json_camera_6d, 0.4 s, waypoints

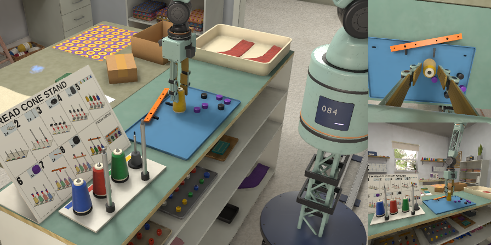R -19 -121 1747, -1 84 54, 54 -46 71, 58. Base. Camera 931, 1 -84 -54
{"arm": {"position": [-0.019, -0.121, 1.747], "rotation": [-0.845, -0.296, 0.446, 0.535, -0.456, 0.711], "gripper": 0.058}, "base": [0.000, 0.000, 0.000]}

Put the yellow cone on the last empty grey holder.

{"arm": {"position": [-0.019, -0.121, 1.747], "rotation": [-0.845, -0.296, 0.446, 0.535, -0.456, 0.711], "gripper": 0.041}, "base": [0.000, 0.000, 0.000]}
